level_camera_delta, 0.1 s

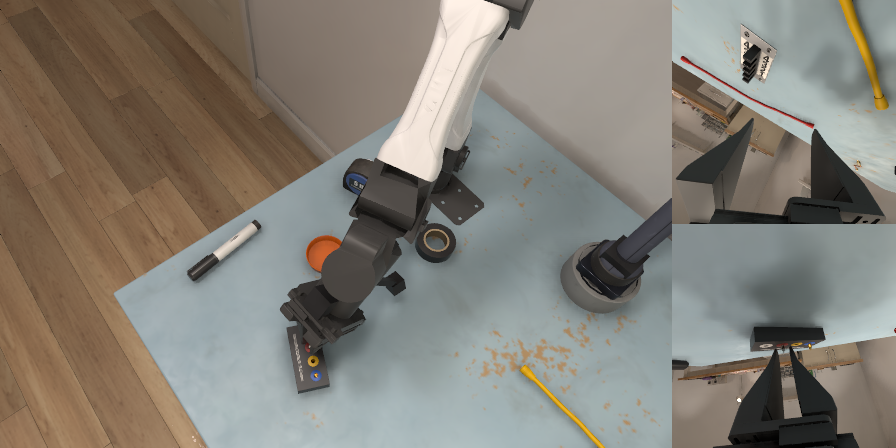R -13 669 201, -54 69 -48, 67 0 -74, 15. L 380 612 -117, -59 72 -37, 74 31 -59, 75. Camera 702, 3 86 50, 100 -3 0

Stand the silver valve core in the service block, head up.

R500500500500500500504 L500500500
